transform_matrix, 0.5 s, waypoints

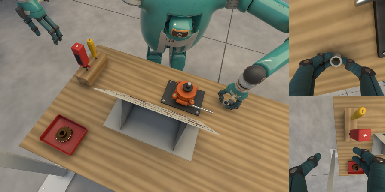R 279 -578 278, 1 0 -100, 44 90 1, 79, tips 0 -48 145, 12 48 146, -12 48 147. L 467 218 18, -1 0 -100, -70 -71 0, 20, tips 0 19 145, 12 -19 146, -12 -18 147. Base. Camera 822 -228 727, -50 5 -87, 4 100 3
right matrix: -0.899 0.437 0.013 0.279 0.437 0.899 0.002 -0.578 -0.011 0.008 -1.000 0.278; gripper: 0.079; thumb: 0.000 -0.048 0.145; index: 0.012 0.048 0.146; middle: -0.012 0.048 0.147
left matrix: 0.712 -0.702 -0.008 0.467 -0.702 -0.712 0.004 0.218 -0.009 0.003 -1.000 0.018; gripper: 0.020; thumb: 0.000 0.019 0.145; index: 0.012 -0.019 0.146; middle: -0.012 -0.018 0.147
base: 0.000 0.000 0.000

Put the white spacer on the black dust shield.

right thumb: 0.000 -0.049 0.145; middle: -0.012 0.048 0.146
left matrix: 0.709 -0.705 -0.006 0.458 -0.705 -0.709 0.008 0.182 -0.010 -0.001 -1.000 0.074; gripper: 0.004; thumb: 0.000 0.010 0.143; index: 0.012 -0.013 0.145; middle: -0.012 -0.012 0.145
